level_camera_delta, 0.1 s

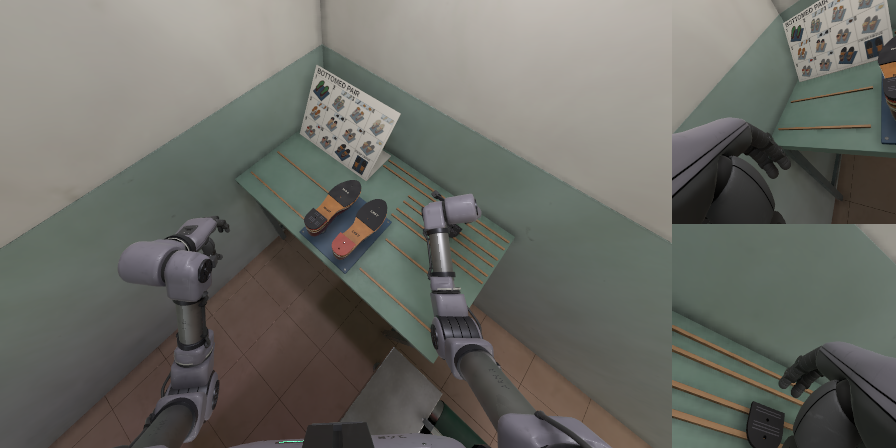R 411 723 337, 0 100 -1, 84 0 54, 78, tips 15 0 124, 25 93 126, 5 93 125, -11 40 66, -27 37 59. L -320 594 199, 0 100 0, 4 0 -100, 63, tips 15 -7 124, 24 -86 125, 5 -86 125, -11 -40 66, -27 -38 59. Base. Camera 1652, 0 92 39, 100 0 0

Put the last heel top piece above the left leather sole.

R528546499501484500499t500500500i500500500m500500500r500500500l500500500 L500500500500500500501t500500500i500500500m500500500r500500500l500500500
